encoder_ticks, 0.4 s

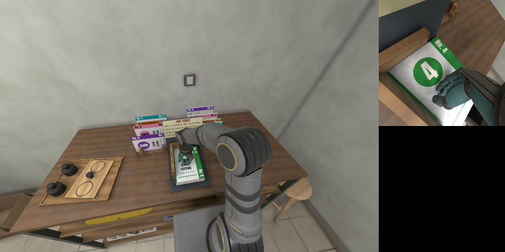R joints 3 17 21 117 -11 48 115, 411 119 78, 0 57 -82, 0 -82 -57, 9, tips 13 27 104, 17 49 105, 3 47 104. Torso joints 576. Base. Camera 20 144 695, 73 -13 -67, -17 -99 0
2077,2238,2283,3383,1924,2597,3354,9,13,27,104,17,49,105,3,47,104,576,0,0,2048

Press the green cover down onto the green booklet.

2083,2220,2288,3379,1941,2617,3340,17,12,27,104,18,54,106,4,57,107,575,0,0,2048
